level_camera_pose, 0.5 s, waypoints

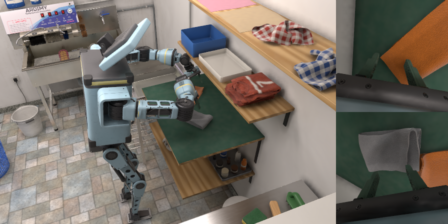R 110 1122 1398, 34 94 -7, -82 33 47, 61. L 161 1145 1701, 42 89 -20, -90 38 -21, 59. Base. Camera 2092, -3 64 77, 100 5 0
R528781600534594493418533547061 L540786675542589480410538479059 B500500500

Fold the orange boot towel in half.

R534779591527596506418519554065 L539787678540590482418526450062
